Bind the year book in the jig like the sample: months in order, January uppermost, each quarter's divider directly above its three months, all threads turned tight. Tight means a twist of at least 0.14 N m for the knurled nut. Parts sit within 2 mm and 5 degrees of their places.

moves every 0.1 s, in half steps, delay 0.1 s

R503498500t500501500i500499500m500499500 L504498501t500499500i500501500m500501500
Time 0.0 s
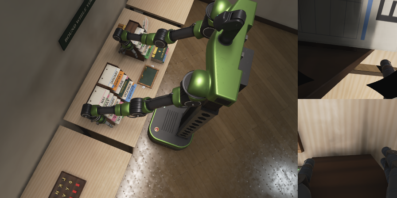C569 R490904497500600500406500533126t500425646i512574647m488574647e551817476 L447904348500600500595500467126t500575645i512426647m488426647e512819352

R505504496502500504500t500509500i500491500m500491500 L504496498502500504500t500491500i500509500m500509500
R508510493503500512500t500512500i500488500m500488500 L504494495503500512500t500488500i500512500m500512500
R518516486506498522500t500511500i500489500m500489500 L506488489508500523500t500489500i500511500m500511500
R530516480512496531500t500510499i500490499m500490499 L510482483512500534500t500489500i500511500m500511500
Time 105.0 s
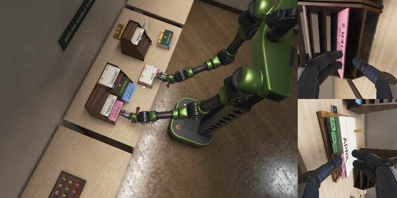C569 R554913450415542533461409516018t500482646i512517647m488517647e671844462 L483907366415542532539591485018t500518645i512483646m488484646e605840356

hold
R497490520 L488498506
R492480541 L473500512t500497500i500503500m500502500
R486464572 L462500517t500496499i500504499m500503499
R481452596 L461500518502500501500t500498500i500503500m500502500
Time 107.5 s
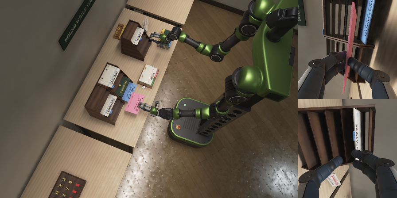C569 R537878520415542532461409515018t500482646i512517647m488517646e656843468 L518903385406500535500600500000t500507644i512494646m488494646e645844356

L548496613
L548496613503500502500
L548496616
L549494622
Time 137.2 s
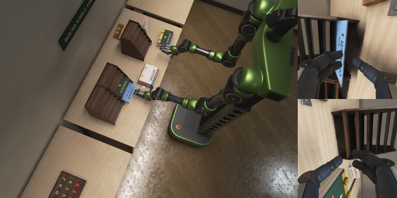C569 R562903510415543532460409515018t500482645i512517647m488517646e678844458 L510916414415542532539591485018t500518645i512483646m488483647e621843364

L464500515t500495498i500503499m500504499
L464500515502500501500t500497500i500502500m500503500
L474496511504500511500t500496500i500504500m500504500
L486492505509500522500i500503501m500504501
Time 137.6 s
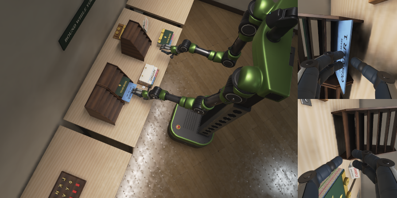C569 R562903510415543532460410515018t500482645i512517647m488517646e678844458 L505917415415542532539591485013t500515645i512485646m488485646e616842366

L497490500512500531500t500496500i500503500m500504500
L501488498514500535500t500496500i500504500m500505500
L503490500513500532500t500496500i500504500m500506500
L506492499511500528500t500496500i500504500
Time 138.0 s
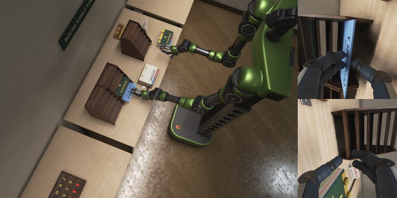C569 R562903510415543532460409515018t500482645i512517647m488517646e678844458 L502915416410527534525596490005t500511645i512488646m488490647e616842366

L520494493509502522500t500501500i500504500m500501500
L542496484508502519500t500501500i500504500
L572494471507500520500t500498499i500501500m500503499
L596494462509500522500t500488495i500505497m500510496
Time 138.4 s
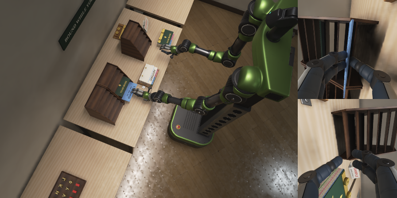C569 R562903510415543532460410515018t500482645i512517647m488517646e678844458 L504914416407512535511599496001t500511646i512492647m488492647e620843365

L614492455507500518500t500480490i500511494m500516493
L617486460506500512500t500477487i500516492m500519491
L598460489t500479488i500516492
L574434525500500503500m500518491
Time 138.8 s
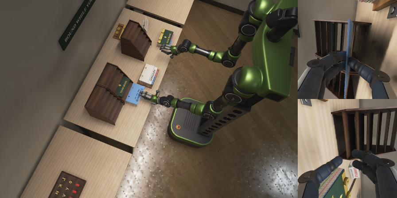C569 R562903510415542532460409515018t500482645i512517647m488517646e678844458 L522913409407502535501600500000t500507644i512493646m488494647e636844357

L550422560498500499500t500480489
L542426584498500496500
L539446602
L541468613498500496500
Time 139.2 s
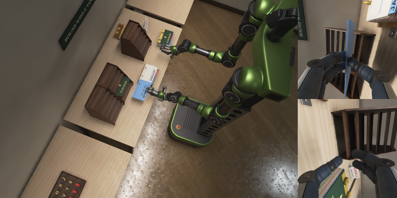C569 R562903510415543532460409515018t500482645i512517647m488517646e678844458 L532902417406502535502600499000t500507644i512493646m488494647e644844350

L540490620498502496500
L542504621498502496500
L542512621
L541516616500500497500
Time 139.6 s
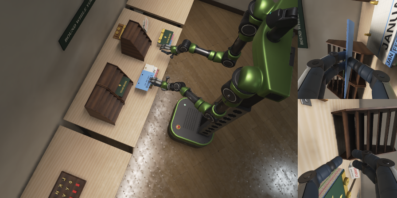C569 R562903510415543532460410515018t500482645i512517647m488517646e678844458 L538899436407505535504600498000t500507644i512493646m488494647e637844354

L537514598
L528512573
L518506543
L508502519
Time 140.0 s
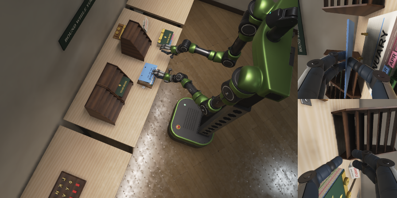C569 R562903510415543532460410515018t500482645i512517647m488517646e678844458 L544901454406506535505600498000t500507644i512493646m488494647e631844365

hold
hold
hold
L501504498497500500500
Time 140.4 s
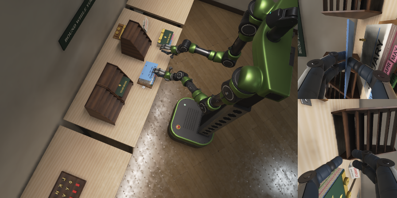C569 R562903510415543532460409515018t500482645i512517647m488517646e678844458 L545902456407506535506600498000t500507644i512493646m488494647e630844367

L501510498494500501500
L501516498493500502500
L501518498493500502500
L501518498493500502500
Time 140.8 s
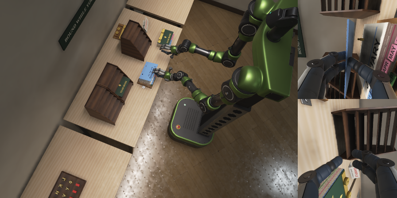C569 R562903510415543532460410515018t500482645i512517647m488517646e678844458 L545903456407506535505600496000t500507644i512493646m488494647e629844368

L502520497t500481490i500517491m500519490
L502520497
L501520498
hold
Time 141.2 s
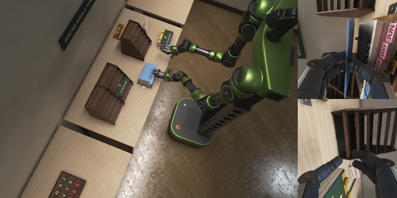C569 R562903510415543532460410515018t500482645i512517647m488517646e678844458 L545907456407507535504600493000t500507644i512493646m488494647e628843370

L501506498
hold
hold
L501500498500500497500
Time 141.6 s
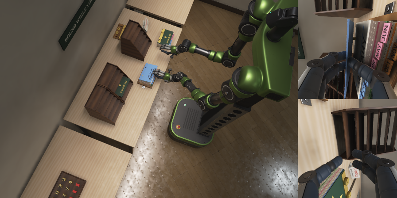C569 R562903510415543532460410515018t500482645i512517647m488517646e678844458 L545908456407507535504600493000t500507644i512493646m488494647e628843371

L501498498498500496500
L501498498498500493500
L502498497496500492500
hold
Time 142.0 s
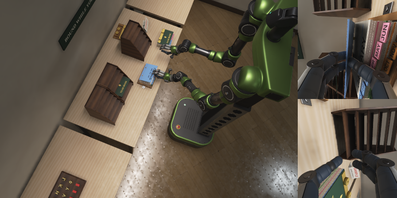C569 R562903510415543532460410515018t500482645i512517647m488517646e678844458 L545909456407509535506599492000t500507644i512493646m488494647e628843371

hold
hold
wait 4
L504498498
hold
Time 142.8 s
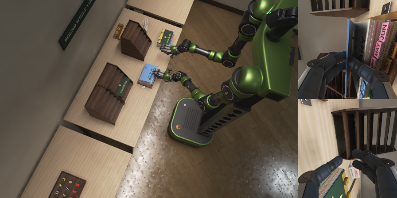C569 R562903510415543532460410515018t500482645i512517647m488517646e678844458 L545909456407512535509599490000t500507644i512493646m488494647e628843370

hold
L502498497499498494500
L502498497498498486500
L500498497496498475500
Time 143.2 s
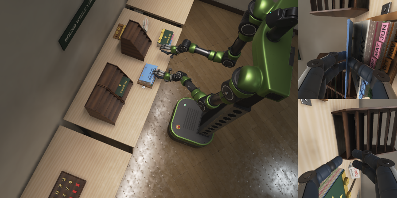C569 R562903510415543532460410515018t500482645i512517647m488517646e678844458 L545909456407513534511599490000t500507644i512493646m488494647e628843370

L501500498495500466500t500486494i500513494m500515493
L501500498494500465500t500495498i500504498m500505498
L503500500494500468500t500501500i500499500m500499500
L504498498496500475500t500501499i500497500m500498500
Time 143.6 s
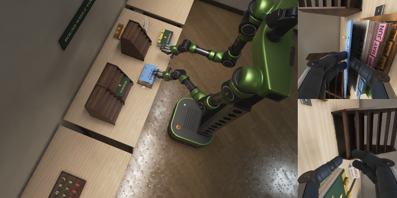C569 R562903510415543532460409515018t500482645i512517647m488517646e678844458 L545909456411531533528595488000t500509645i512493646m488494647e628843369

L510498497498500483500t500499499i500499500m500501500
L527496488498500489500t500499499i500499500m500499500
L540490477498500493500t500505499i500494500m500493499
L529474452496500495500t500509500i500492501m500489499
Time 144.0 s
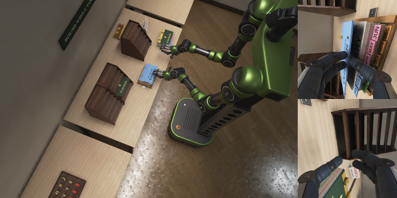C569 R562903510415543532460410515018t500482645i512517647m488517646e678844458 L547909455414540532538592486002t500510645i512491646m488491647e628843369

L500456430
L458454416t500504501m500495500
L423462413m500499500
L399472415m500501500
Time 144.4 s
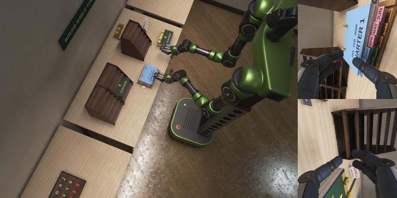C569 R562903510415542532460409515018t500482645i512517647m488517646e678844458 L546903444415542532539591485018t500518645i512484647m488482646e633844360

L389478417
L387482418
L387484418502500501500
L387484418
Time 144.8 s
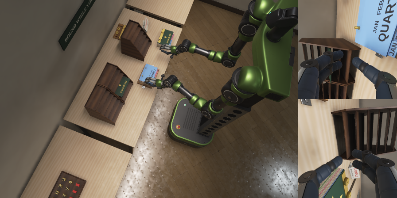C569 R562903510415543532460410515018t500482645i512517647m488517646e678844458 L528900430415542532540591485018t500518645i512484647m488483646e633844359

L387484421
L384486428
L383492440
L398498466
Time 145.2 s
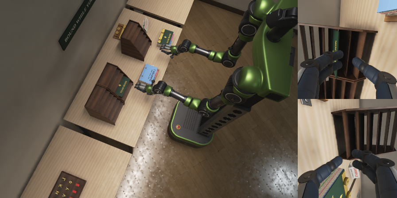C569 R562903510415543532460409515018t500482645i512517647m488517646e678844458 L508898417415542533539591485018t500518645i512484647m488483646e626844362

L419504492
L454504505
hold
hold
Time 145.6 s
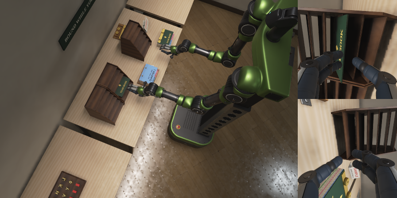C569 R562903510415543532460410515018t500482645i512517647m488517646e678844458 L495898415415542533539591485018t500518645i512484647m488483646e614842366

hold
L501498498
hold
L493500502
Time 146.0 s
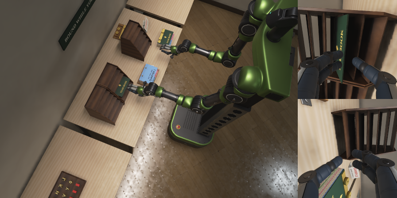C569 R562903510415543532460409515018t500482645i512517647m488517646e678844458 L495898415415542533539591485018t500518645i512484647m488483646e613841366

L480500507
L468498513t500498500i500502500m500501500
L461500516t500491497i500507498m500507498
L466496515501500506500t500496500i500505500m500504500
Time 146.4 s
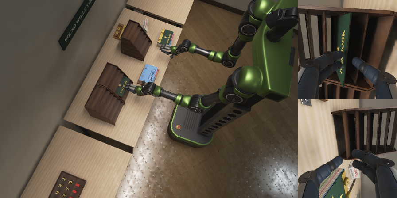C569 R562903510415543532460410515018t500482645i512517647m488517646e678844458 L492899416415542533539591485017t500518645i512484647m488483646e610841368

L480494507506500515500t500496500i500504500m500504500
L492490504511500526500t500499502i500503501m500502501
L500490500515500534500t500497501i500504501m500503501
L501488498514500535500t500496500i500505500m500504500
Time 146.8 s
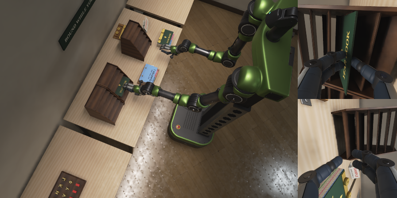C569 R562903510415543532460410515018t500482645i512517647m488517646e678844458 L487898418412533534531594489006t500512645i512489647m488488646e607840369

L501490498512500531500t500495500i500506500m500505500
L514492495511500526500t500497500m500505500
L534496488509500522500t500500499i500501499m500505500
L564496475507500520500t500494497i500506497m500503498
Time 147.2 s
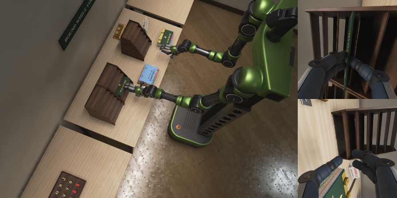C569 R562903510415543532460410515018t500482645i512517647m488517646e678844458 L488896418408515535514599495000t500510646i512493648m488492647e611841367

L596494462508500523500t500485492i500512494m500509495
L620494457507500520500t500477488i500517492m500514492
L632494461t500477488i500519491m500516492
L625498493t500479489
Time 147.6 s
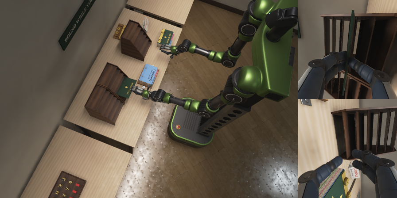C569 R562903510415543532460410515018t500482645i512517647m488517646e678844458 L501895413407504536503600498000t500508644i512494647m488493646e626844361

L609504541502500501500
L592510584500500497500i500519490
L583514607
L581516613498500496500
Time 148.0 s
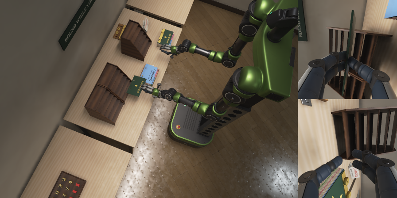C569 R562903510415542532460409515018t500482645i512517647m488517646e678844458 L521896420407502536502600499000t500507644i512494647m488493646e639844355

L581514613498500496500
L581514613499500494500
L581516613
L572516604
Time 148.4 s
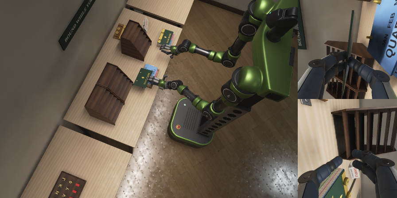C569 R562903510415543532460410515018t500482645i512517647m488517646e678844458 L534899439407505535505600498000t500507644i512494647m488493646e635844357

L561514586
L541510558
L524506531498502499500
L510502510
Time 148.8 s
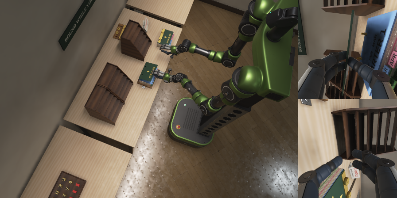C569 R562903510415543532460410515018t500482645i512517647m488517646e678844458 L544902453407506535505600498000t500507644i512494647m488493646e631844364

hold
hold
hold
hold
hold
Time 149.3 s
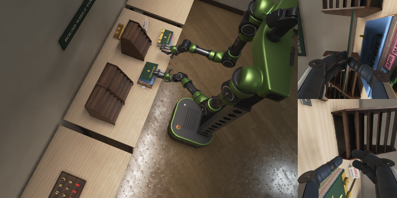C569 R562903510415543532460410515018t500482645i512517647m488517646e678844458 L544902454407506536506600497000t500507644i512494647m488493646e631844365

L500500500
hold
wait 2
L500510497503498500500t500480489m500517491
L500520497504498498500
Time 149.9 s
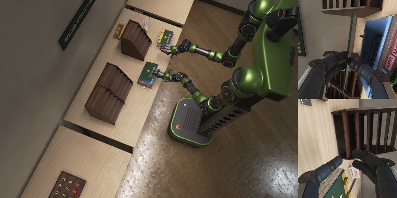C569 R562903510415543532460410515018t500482645i512517647m488517646e678844458 L544902454407506536506600497000t500507644i512494647m488493646e631844365

L500524497
L501522498
L501520498
L501518498
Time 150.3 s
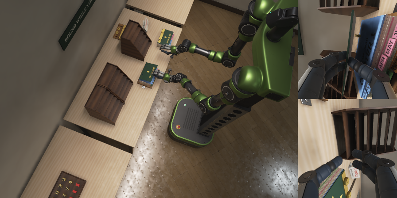C569 R562903510415543532460410515018t500482645i512517647m488517646e678844458 L544906454407507535507600499000t500507644i512494647m488493646e630844367

L501512498
hold
hold
hold
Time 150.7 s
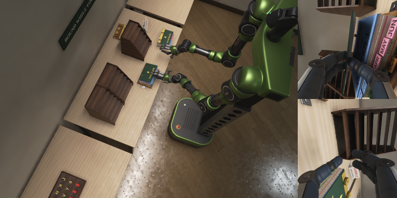C569 R562903510415543532460409515018t500482645i512517647m488517646e678844458 L544908454407507535507600499000t500507644i512494647m488493646e629844368

L501500498
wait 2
L501500498500500497500t500481490i500520490
L501498498499500494500
L502498497498500493500
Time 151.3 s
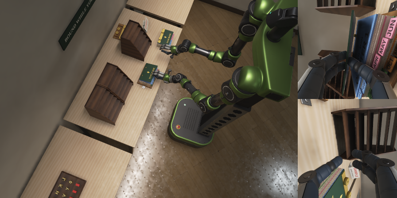C569 R562903510415543532460409515018t500482645i512517647m488517646e678844458 L544908454407507535507600499000t500507644i512494647m488493646e629844368

L502498497498500493500
hold
hold
hold
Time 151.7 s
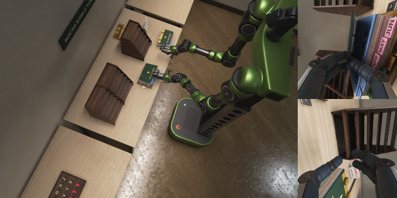C569 R562903510415543532460410515018t500482645i512517647m488517646e678844458 L544908454407512535511599498000t500507644i512494647m488493646e629844367

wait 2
L501498498500500497500
L500498500499500494500
L500498500498500493500
L501500498496500492500
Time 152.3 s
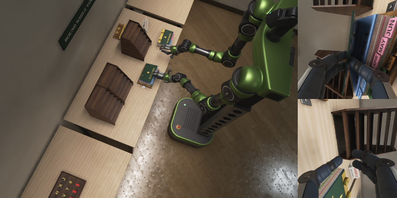C569 R562903510415543532460410515018t500482645i512517647m488517646e678844458 L544908454407513535513599497000t500507644i512494647m488493646e629844367

hold
hold
hold
hold
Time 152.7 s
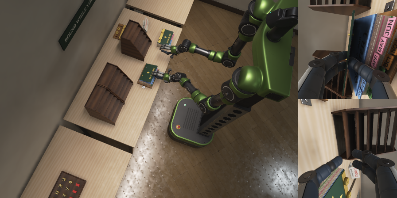C569 R562903510415543532460410515018t500482645i512517647m488517646e678844458 L544908454408517535516599496000t500507644i512494647m488493646e629844367

L501498498498500499500
L503498500495500496500
L503498500495500494500
L504500498493500492500
hold
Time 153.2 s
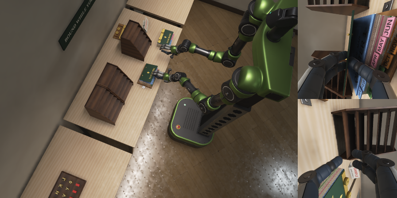C569 R562903510415543532460410515018t500482645i512517647m488517646e678844458 L544908454408520534519598494000t500508645i512494647m488493646e629844367

hold
hold
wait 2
L501488498496500495500
L498480499496500489500
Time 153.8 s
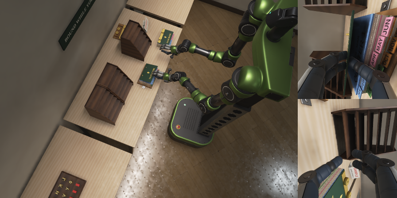C569 R562903510415543532460410515018t500482645i512517647m488517646e678844458 L544908454408522534520598492000t500508645i512494647m488494646e629844367

L498476499493500482500
L501480498493500480500
L504492498
L504506498
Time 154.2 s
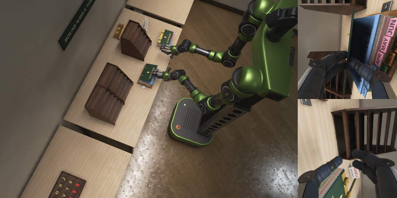C569 R562903510415543532460410515018t500482645i512517647m488517646e678844458 L543906454411530533528595489000t500508645i512494647m488493646e629844367

L504516498
L502518497
L501514498
hold
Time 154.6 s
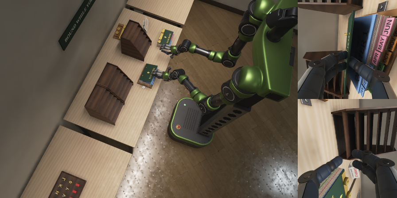C569 R562903510415543532460409515018t500482645i512517647m488517646e678844458 L544908454412533533531594488000t500508645i512494647m488494646e629844367

hold
hold
hold
L501498498497500498500
L503498500495500496500
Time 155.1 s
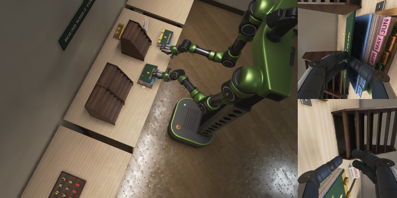C569 R562903510415543532460409515018t500482645i512517647m488517646e678844458 L544909454412533533531594488000t500508645i512494647m488494645e629844368

L503498500492500494500
L504500498493500492500
hold
L502500497497500498500
